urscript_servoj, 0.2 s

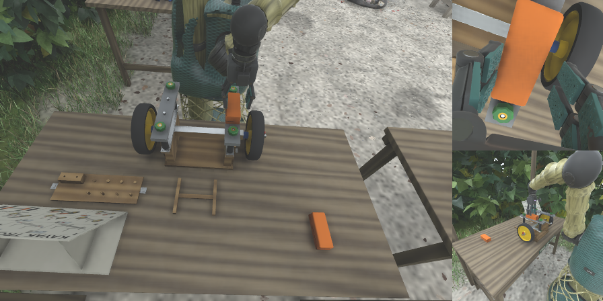R joints 143 -13 -102 129 35 -75 -41, 204 -581 297, 0 0 -100, 95 30 0, 63. Torso joints 439. Base. Camera 278 -1115 768, -9 57 -82, 96 27 8
servoj([2.4913, -0.2237, -1.7721, 2.2442, 0.6129, -1.3140, -0.7189])
rq_move(113)
set_torso([0.439])
set_base([0.000, 0.000, 0.0000])

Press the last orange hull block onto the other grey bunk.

servoj([2.5116, -0.2333, -1.7020, 2.1810, 0.6127, -1.3330, -0.7947])
set_base([0.000, 0.000, -0.0004])
